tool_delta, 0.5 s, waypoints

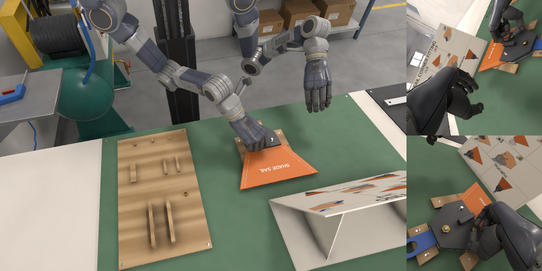R 146 687 502, 13 99 3, 73 -8 -68, 3, tips 18 35 106, 18 62 108, 7 44 74, -10 40 66, -21 39 59. L 335 602 596, 25 93 -29, 33 20 92, 30, tips 15 -24 125, 21 -69 126, 4 -69 125, -12 -70 122, -27 -72 109. Base. Camera 699, -3 78 62, 100 3 0

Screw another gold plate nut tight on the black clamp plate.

R499499501500500564497t502520487i504480488m500500495r500500495l501501496 L500500501500500500499t500500500i500500500m500500500r500500500l500500500 B500500500
